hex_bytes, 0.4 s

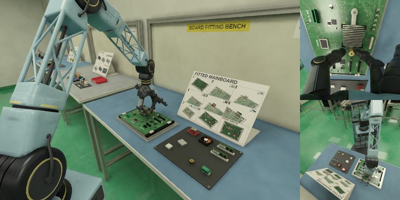R -35 471 887, 0 100 0, 77 0 64, 23, tips 0 -24 175, 30 124 157, 0 23 178, -30 125 157. Base. Camera 527, -2 41 91, 100 5 0

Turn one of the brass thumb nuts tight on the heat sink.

7297AA803800800800E5D8007F3803800800800800800800800800800800800800
